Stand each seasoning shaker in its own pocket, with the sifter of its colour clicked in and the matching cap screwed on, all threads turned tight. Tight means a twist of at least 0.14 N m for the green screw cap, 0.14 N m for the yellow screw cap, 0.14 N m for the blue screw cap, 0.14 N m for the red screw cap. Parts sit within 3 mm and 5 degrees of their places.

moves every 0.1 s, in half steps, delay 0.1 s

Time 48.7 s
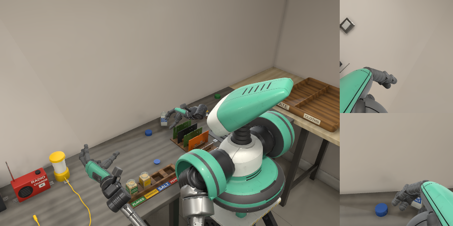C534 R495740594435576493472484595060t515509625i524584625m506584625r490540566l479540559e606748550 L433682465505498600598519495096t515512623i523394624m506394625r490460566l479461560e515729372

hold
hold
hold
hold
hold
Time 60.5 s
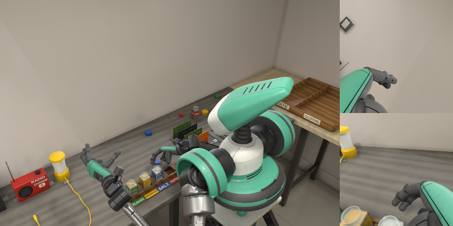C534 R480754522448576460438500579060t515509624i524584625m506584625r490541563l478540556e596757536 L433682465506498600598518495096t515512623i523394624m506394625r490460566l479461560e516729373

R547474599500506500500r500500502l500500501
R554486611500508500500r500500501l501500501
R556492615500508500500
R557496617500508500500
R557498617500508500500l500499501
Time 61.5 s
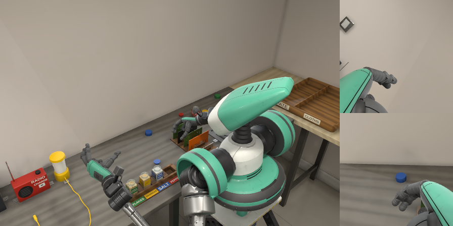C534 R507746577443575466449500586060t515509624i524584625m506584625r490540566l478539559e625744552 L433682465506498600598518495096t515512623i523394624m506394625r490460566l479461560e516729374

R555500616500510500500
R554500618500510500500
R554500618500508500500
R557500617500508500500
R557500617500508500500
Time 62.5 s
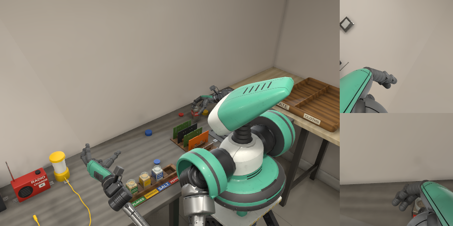C534 R539747641438574475463501593060t515509624i524584625m506584625r490540566l478539559e625730564 L433682465506498600598518495096t515512623i523394624m506394625r490460566l479461560e516729373

R544512596502508501500
R531512571
R521510546501506498500
R511506521
R503502507
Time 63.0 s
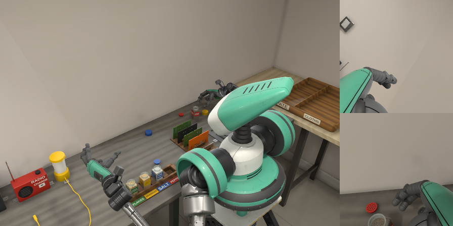C534 R548749659436573477467500594060t515509624i524584625m506584625r490540566l478539559e617725569 L433682465506498600598518495096t515512623i523394624m506394625r490460566l479461560e516729373

hold
hold
R496506500500498500500
R488516500
R476528497
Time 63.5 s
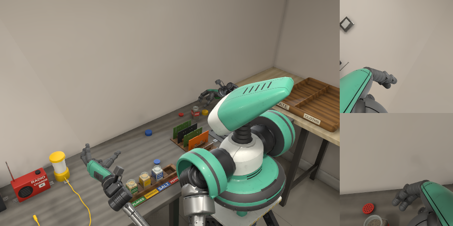C534 R548750660436574478467501595060t515509624i524584625m506584625r490540566l478539559e615725569 L433682465506498600598518495096t515512623i523394624m506394625r490460566l479461560e516729373

R469538493500498500500
R466544491
R469544490
R471540489
R476534490
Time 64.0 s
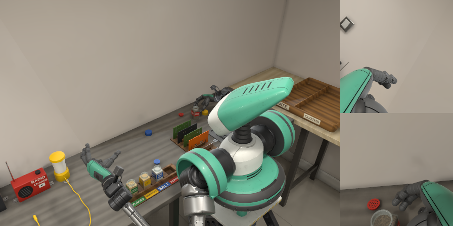C534 R541760659437574477466501594060t515509624i524584625m506584625r490540566l478539559e610727568 L433682465506498600598518495096t515512623i523394624m506394625r490460566l479461560e516729373

R483522494
R490512496
R496504500
R498502499
hold
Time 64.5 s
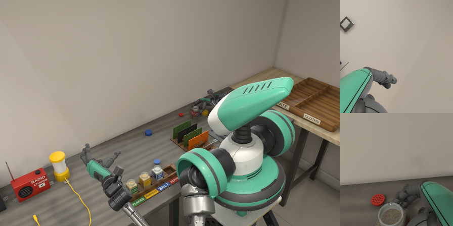C534 R537765657437574477466501594060t515509624i524584625m506584625r490540566l478539559e608729568 L433682465506498600598518495096t515512623i523394624m506394625r490460566l479461560e516729373

hold
Rt500504500i500497500m500498500
R502498501500498500500t500506500i500495500m500495500
Rt500506500i500495500
Rt500505500i500495500m500496500
Rt500500501i500495500m500496500
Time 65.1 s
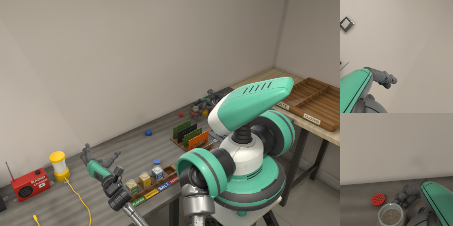C534 R537765657437574476466500594050t515514624i524579625m506579625r490540566l478539559e607729568 L433682465506498600598518495096t515512623i523394624m506394625r490460566l479461560e516729373

Rt500499500i500495500m500496500
Ri500496500m500496500
Ri500496500m500496500
Ri500496500m500496500
Ri500499500m500496500
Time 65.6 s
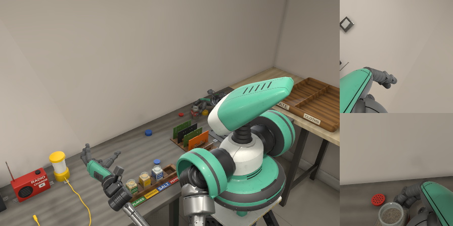C534 R537765657437574476466501594045t515514624i524573625m506574625r490540566l478539559e607729568 L433682465506498600598518495096t515512623i523394624m506394625r490460566l479461560e516729373

R499488497i500501500m500496500
R499474497i500502500m500496500
R498450492t500508500i500497500m500498500
R494428482500498500500t501519498i499491499m500494498r500500498l501500498
R489410465500494500500t502529494i498486497m500489495r500500497e538490503
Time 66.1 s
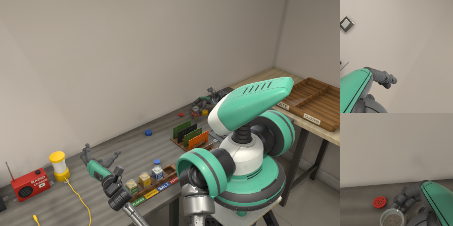C534 R536758656437574476466500594041t515515624i524571625m506570626r490540566l478539559e611728568 L433682465506498600598518495096t515512623i523394624m506394625r490460566l479461560e516729374

R483404447500492500500t502528494m500486494l501501497
R476414424501492498500t502528493i499488497m500481493r500500497
R470430408501492498500i499487497r500500497l500500498
R465450394500492500500m499481493r500500497l500500498
R463464385498492499500r500500497l500500498
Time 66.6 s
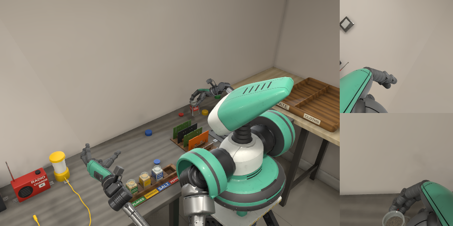C534 R531739641439575474461500592035t515518624i524567625m507571625r490540562l479540556e620728567 L433682465506498600598518495096t515512623i523394624m506394625r490460566l479461560e516729374

R460478382498492499500
R460486382500492500500t502529492i498489496r500501497l500501498
R460496379500490500500
R461500380498490499500
R461506380498492499500r499501499l500501498
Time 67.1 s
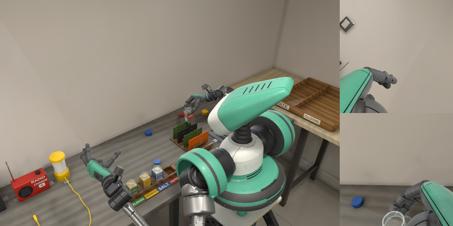C534 R521734611441575471455500589035t515518624i523567625m506571625r490541558l478541552e627732562 L433682465506498600598518495096t515512623i523394624m506394625r490460566l479461560e516729373

R461508380500492500500
R460510379500492500500
R460514379498490499500r500501499
R460518382498492499500
R462518383500492500500
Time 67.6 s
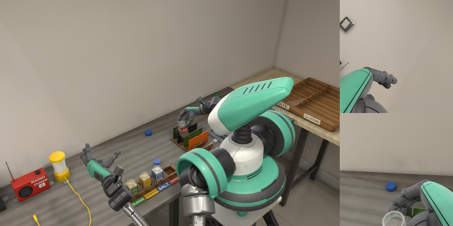C534 R510736580444576466449500586035t516518624i523567625m506571625r490542556l478542551e626738558 L433682465506498600598518495096t515512623i523394624m506394625r490460566l479461560e516729373

R462522383501492498500
R461522384500492500500
R461528384498492499500
R463534388498492499500
R467542402500492500500
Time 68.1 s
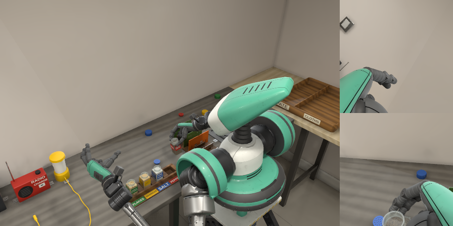C534 R500743550447576463443500582035t516518624i523567625m506571626r490542556l478542550e616747552 L433682465505498600598518495096t515512623i523394624m506394625r490460566l479461560e516729373

R473546418500492500500
R484542443
R490530466500496500500
R495518485
R500516493
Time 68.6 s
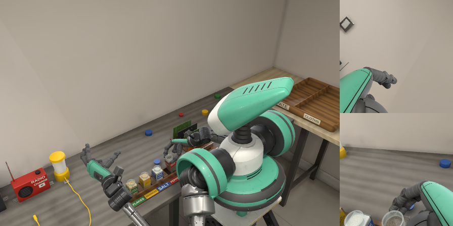C534 R493752531449576460438499579035t516519624i524567625m506571625r490542556l478542550e610753544 L433682465506498600598518495096t515512623i523394624m506394625r490460566l479461560e516729373

hold
hold
hold
hold
hold
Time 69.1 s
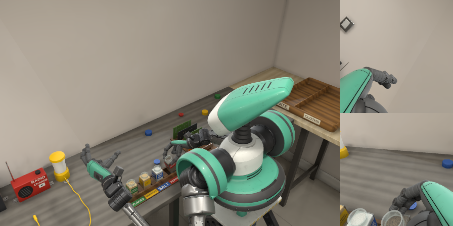C534 R493753530449576461438499578035t515519624i524567625m506571625r490542556l478542550e610753544 L433682465506498600598518495096t515512623i523394624m506394625r490460566l479461560e516729373

hold
hold
hold
hold
hold
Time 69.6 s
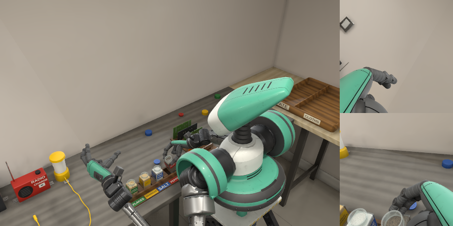C534 R493753530449576461438499578035t515519624i524567625m506571625r490542556l478542550e610753544 L433682465506498600598518495096t515512623i523394624m506394625r490460566l479461560e516729373

R502510504
R499512506
R495514509497502493500
R494516510
R495518511
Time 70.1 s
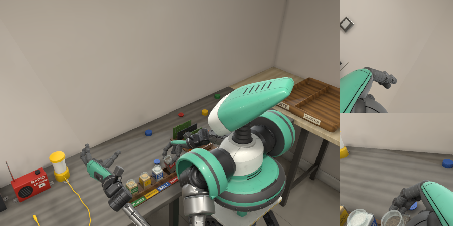C534 R492753530449576460438499579035t516518624i524567625m506571625r490542556l478542550e609753544 L433682465506498600598518495096t515512623i523394624m506394625r490460566l479461560e516729373

R499522509498502496500t499529492i499489497r500501500
R502524508
R505528508
R501498503500500500500t499530492i497488497m499485496
hold
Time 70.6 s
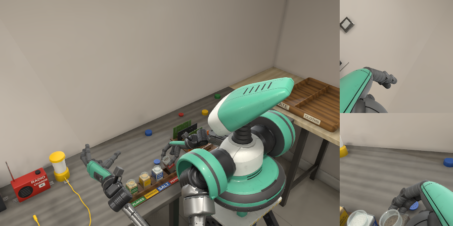C534 R491754530449576460438500579035t519518624i525567625m507570625r490543556l478542550e608754543 L433682464505498600598518495096t515512623i523394624m506394625r490460566l479461560e516729373

hold
R501502506498500499500
hold
hold
R502502504500500500500t501529492m500484494
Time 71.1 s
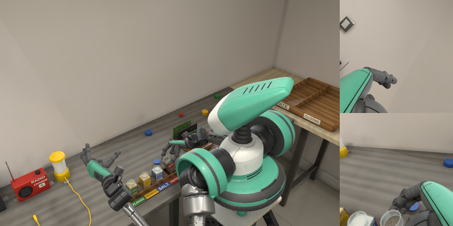C534 R491753530449576460438500578035t517518624i524567625m506571626r490543556l478542550e608754543 L433682465506498600598518495096t515512623i523394624m506394625r490460566l479461560e516729373

R504498505497500505500
R505496503495500509500
R504496500494498513500
R503496499493498515500
R503496499493498515500
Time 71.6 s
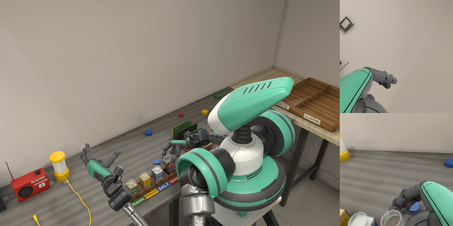C534 R491753531445571457437498578035t517518624i523567625m506571626r490543556l478542550e613754542 L433682465506498600598518495096t515512623i523394624m506394625r490460566l479461560e516729374

R503496499494498513500
R504498500494498513500
R506500501494498513500
R508502502494498513500
R510504504494498513500
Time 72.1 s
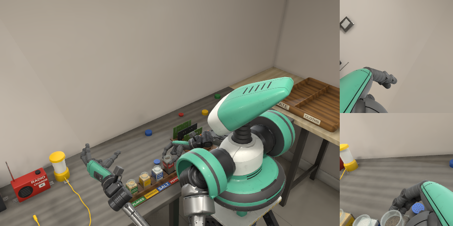C534 R492752530438563453436495577035t517518624i523567625m506571626r490543556l478542550e618754540 L433682465506498600598518495096t515512623i523394624m506394625r490460566l479461560e516729373

R510506504494498513500
R510510504495498511500
R509512505496500510500
R509516505496500507500
R497498501500500496500
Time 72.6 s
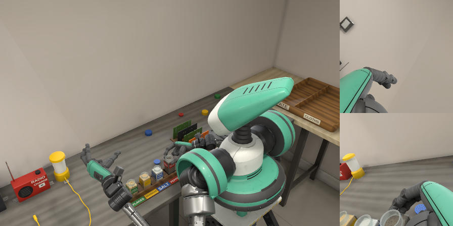C534 R494752531432553449436491576035t518518624i524567625m506571626r490543556l478542550e625753539 L433682465506498600598518495096t515512623i523394624m506394625r490460566l479461560e516729373

Rm499483493
hold
hold
hold
hold
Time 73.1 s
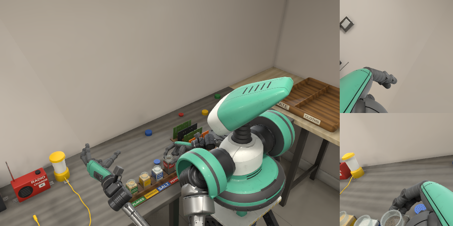C534 R493753531433554449435492576035t518519624i523567625m505571626r490543556l478542550e624754539 L433682465506498600598518495096t515512623i523394624m506394625r490460566l479461560e516729374

R502500501
R503504502501498503500
R504508500501498506500
R504510500
R502510501
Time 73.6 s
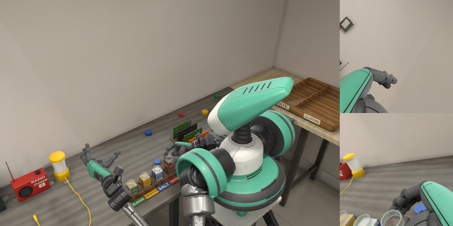C534 R494753531433553449435490575035t518519624i523567625m505571626r490543556l478542550e625753539 L433682465506498600598518495096t515512623i523394624m506394625r490460566l479461560e516729373

R500512500
R500512500
R500510500
R500510500
R500510500
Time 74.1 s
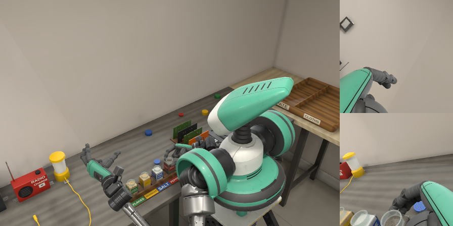C534 R494757531432553449435490575035t518519624i523567625m505571626r490543556l478542550e626754538 L433682465506498600598518495096t515512623i523394624m506394625r490460566l479461560e516729373

R502512501
R502512501
R500512500
R500514500
R500500500500500500500
